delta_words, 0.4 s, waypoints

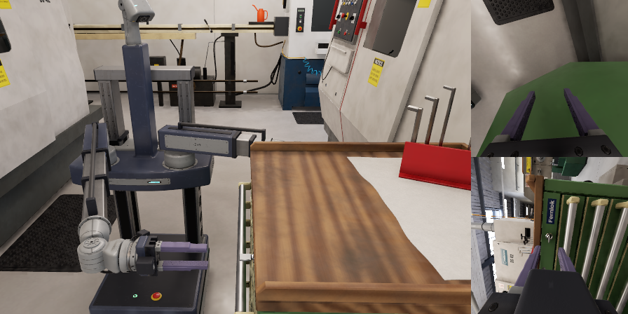R -74 501 609, 100 0 -2, 0 100 2, 36. L 311 724 1202, 33 94 -8, 89 -34 -30, 59. Camera 1472, 0 40 92, 100 0 0

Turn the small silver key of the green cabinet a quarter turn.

done
